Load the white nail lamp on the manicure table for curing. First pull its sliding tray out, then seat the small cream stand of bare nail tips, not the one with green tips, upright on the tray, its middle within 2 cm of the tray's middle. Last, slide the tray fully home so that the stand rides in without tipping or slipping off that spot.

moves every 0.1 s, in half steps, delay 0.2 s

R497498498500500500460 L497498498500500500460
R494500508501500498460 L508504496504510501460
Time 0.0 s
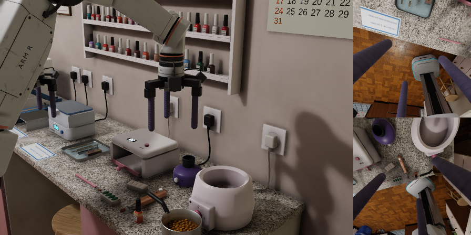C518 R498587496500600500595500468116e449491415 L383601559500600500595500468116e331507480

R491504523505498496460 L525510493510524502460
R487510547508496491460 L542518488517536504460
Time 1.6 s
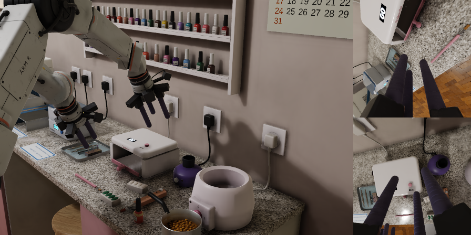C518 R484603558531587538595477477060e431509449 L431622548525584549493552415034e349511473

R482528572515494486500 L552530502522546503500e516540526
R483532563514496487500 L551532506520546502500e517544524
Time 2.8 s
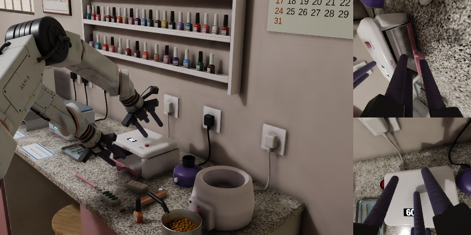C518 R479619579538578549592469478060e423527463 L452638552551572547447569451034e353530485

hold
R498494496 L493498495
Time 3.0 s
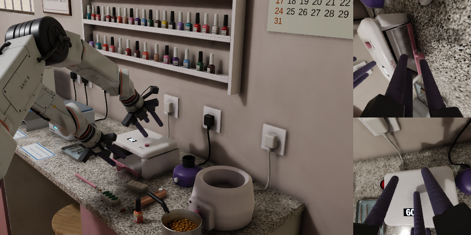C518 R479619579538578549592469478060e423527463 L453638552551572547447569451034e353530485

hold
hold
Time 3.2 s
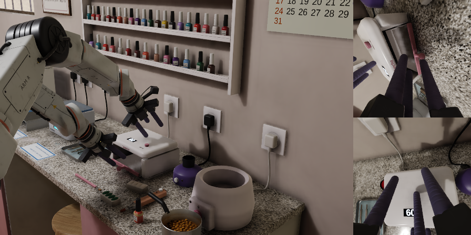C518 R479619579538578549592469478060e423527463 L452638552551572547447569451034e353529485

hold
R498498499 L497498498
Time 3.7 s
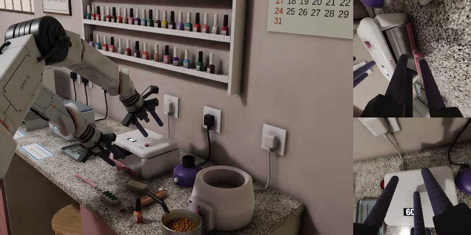C518 R479619579538578549592469478060e424527463 L452638552551572547447569451034e353529485

R497530501499484502500 L510532510e489556536
R498526499499492502500 L514534512e494560533
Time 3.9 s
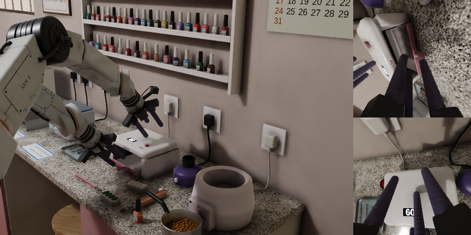C518 R479621579535578551593469483060e427527462 L453639553551572547447569451034e351533488

R498528496 L512526511e500550522
R498536496 L507518507
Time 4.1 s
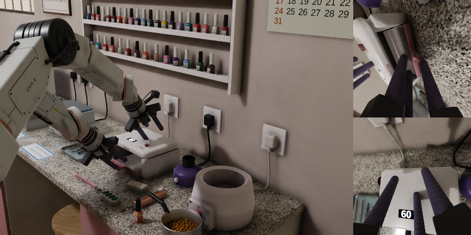C518 R479623579532578553594469488060e429527462 L454643554551572547447569451034e350539492

R498538496 L505510503
hold
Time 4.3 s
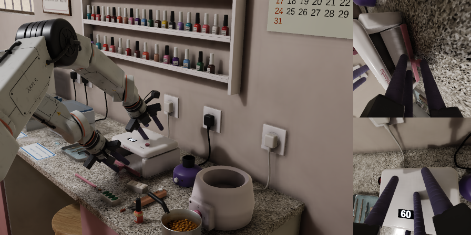C518 R479623579533578554594469488060e429528462 L456645555551572547447569451034e351542493

hold
L500504500500500500479
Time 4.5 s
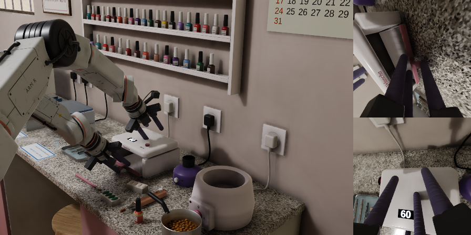C518 R479623579533577554594468488060e429528463 L456646555551572548448570451034e351543493

hold
hold
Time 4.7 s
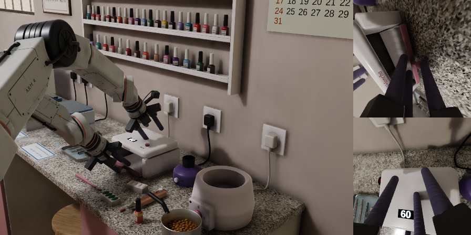C518 R479623579533577554594468488060e429528463 L456646556551571548448570451034e351543492

hold
hold
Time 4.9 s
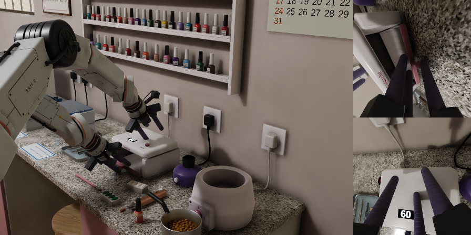C518 R479623579533577554594468488060e430528463 L456646556551571548448570452025e351543492

hold
L495506497
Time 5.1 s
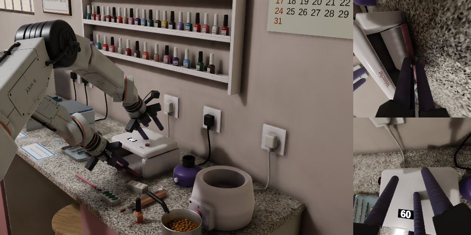C518 R479623579533578554594469488060e430529463 L456646556552571548448571452013e351543492

L483506486e483496510
L467506470e468484514
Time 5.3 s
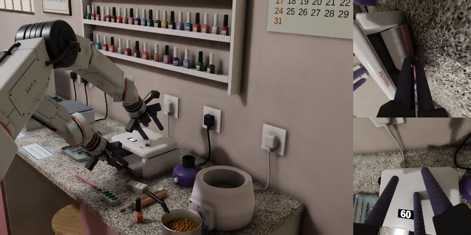C518 R479623579533578554594469488060e430528463 L456646556552571548448571452013e351543492

L449506455e457474516
L437506444e443470519
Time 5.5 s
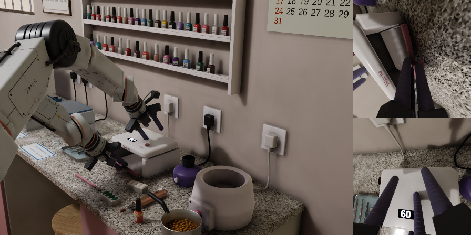C518 R479623579533578554594469488060e430528463 L454646554551571548448570452013e348541494

L433506439e438478523
L435506443e442486521
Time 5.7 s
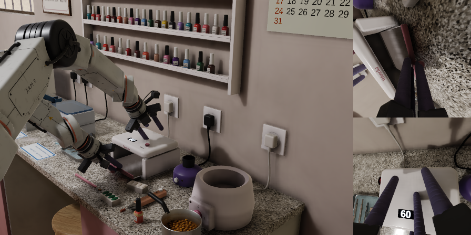C518 R479623579533578554594469488060e430528463 L448646548552571548448571452013e341537496

L450506456
L466506472
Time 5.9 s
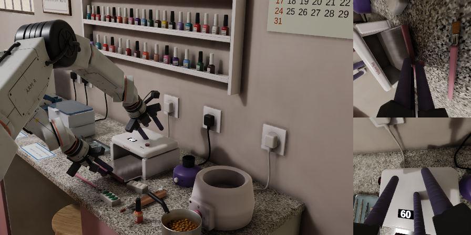C518 R479623579533578554594468488060e430528463 L441646541552571548448571452013e334536499

L481506485
hold
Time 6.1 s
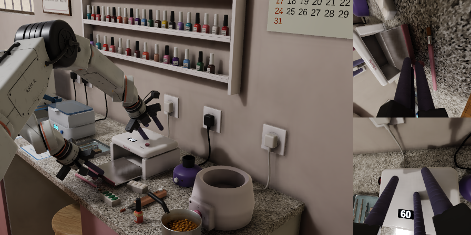C518 R479623579533577554594468488060e430529463 L436646537552571548448571452013e331535500

hold
L498488499498500503521
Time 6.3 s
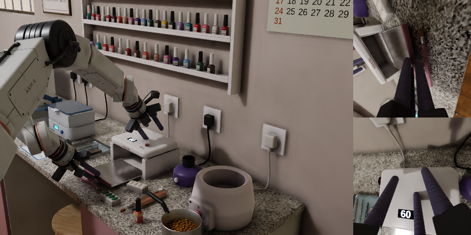C518 R479623579533578554594468488060e430528463 L435646536552571548448571452013e330534500

L506468499499500502500
L532448496504494498500
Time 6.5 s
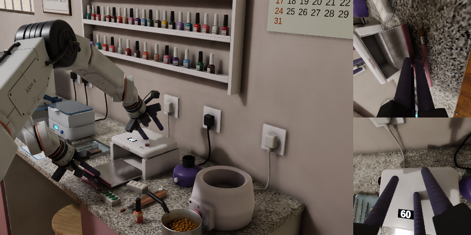C518 R479623579533578554594469488060e430528463 L435645536551571548448570451013e331533499

L558444489507486493540
R498538496 L579458484511482491540
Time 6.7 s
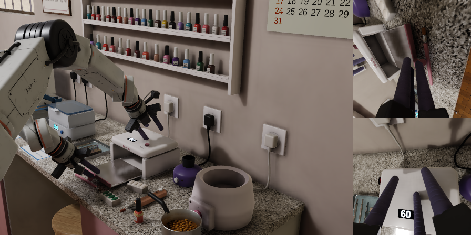C518 R479623579533578554594468488060e430528463 L436641536551571548448570451033e333529497

L589474481514482490536
L594488477515480489500e588540468
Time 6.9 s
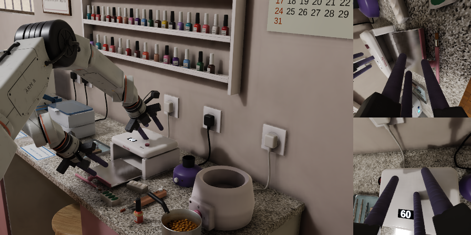C518 R479623579533578554594468488060e430528463 L444635534550568554454574451066e340529493

L594494477515480489500e573568485
L582502479512482489500e557588498
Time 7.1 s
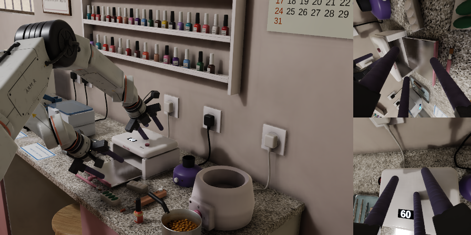C518 R479623579533578554594468488060e429528463 L454633532549563561460578452088e349532489

L566506485511484491500e544588499
L546510490e529570501
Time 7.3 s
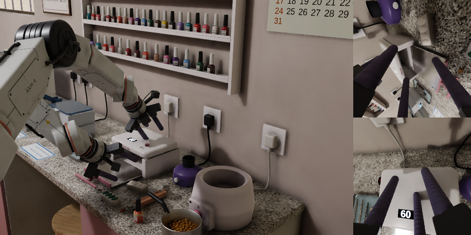C518 R479623579533578554594469488060e429528463 L464632529546558567467582453088e356542489

L526514494504496498500e516550501
L510510500e506526502
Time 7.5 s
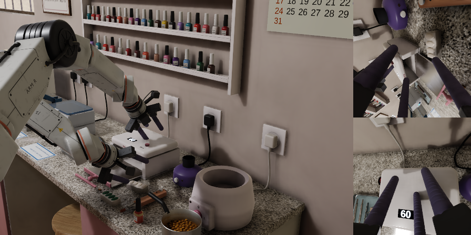C518 R479623579533578554594469488060e429528463 L471633527544554572472584454088e360549488

hold
hold
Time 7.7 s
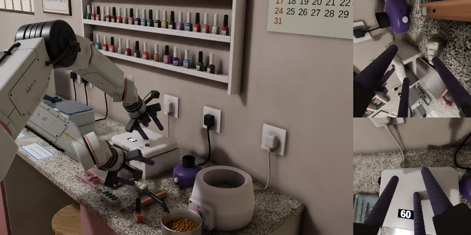C518 R479623579533578554594469488060e429528463 L473635527543553573472585454088e361553488

hold
hold
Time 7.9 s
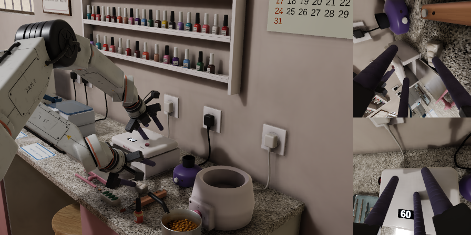C518 R479623579533578554594469488060e429528463 L473635527543553573473585455088e361553488

hold
L501502503
L501504506
L502504504
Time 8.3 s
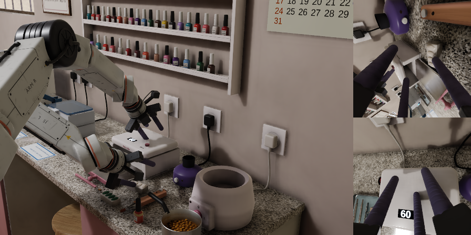C518 R479623579533578554594469488060e429528463 L473635527544553573473585455088e361553488

hold
hold
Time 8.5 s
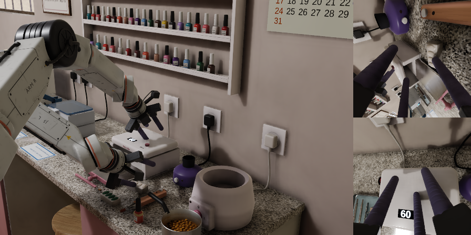C518 R479623579533578554594469488060e429528463 L473635527543553573473585455088e361553488

L499504502
L500520500e494526508
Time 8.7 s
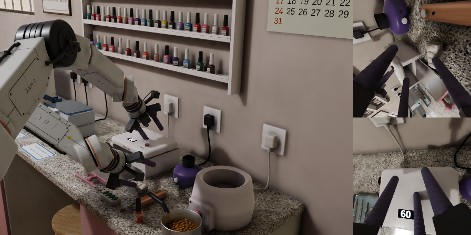C518 R479623579533578554594469488060e429528463 L473635527544553573473585455088e361553488

L502536501498500499500e490554518
L501540503e490560518
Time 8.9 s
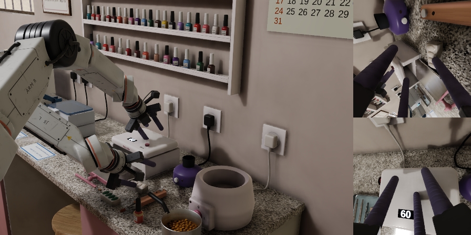C518 R479623579533578554594469488060e429529463 L473636527544553573473585455088e361555489

L499532502e491552513
L500520500e495532507
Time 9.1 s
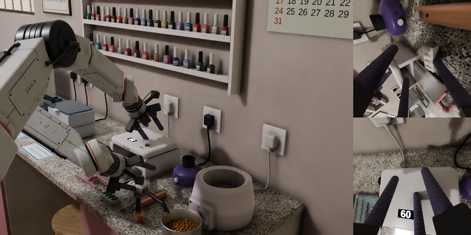C518 R479623579533578554594469488060e429528463 L474640527544553573473585454088e360562491

hold
hold
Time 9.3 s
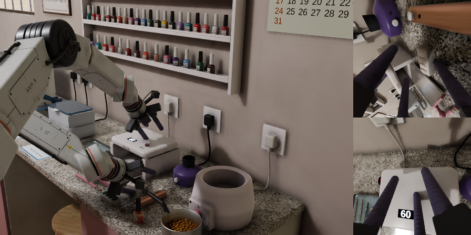C518 R479623579533578554594469488060e429528463 L473644527544553572473585454088e359566492

L500500500500502500486
L500500500
